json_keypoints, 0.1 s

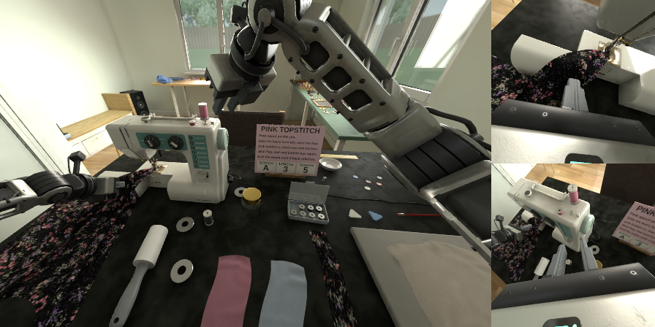R 497 94 374, 52 47 -71, 67 -74 0, 27. L 515 492 90, 77 7 -64, 11 -99 2, 0. Base. Head 6 34. Camera 128 9 477, 82 8 -57, 10 -99 0
{"right": {"points": [434.4, 37.5, 459.0, 481.4, 111.3, 373.6, 512.9, 76.2, 373.6]}, "left": {"points": [422.8, 484.2, 166.9, 515.7, 482.6, 90.3, 513.5, 502.4, 89.9]}, "base": [0.0, 0.0, 0.000], "head": [0.100, 0.601]}

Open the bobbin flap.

{"right": {"points": [434.4, 37.4, 459.0, 481.4, 111.1, 373.5, 513.0, 76.0, 373.6]}, "left": {"points": [421.9, 470.9, 182.1, 517.2, 466.3, 107.5, 503.5, 494.7, 95.7]}, "base": [0.3, 0.0, -0.001], "head": [0.100, 0.599]}
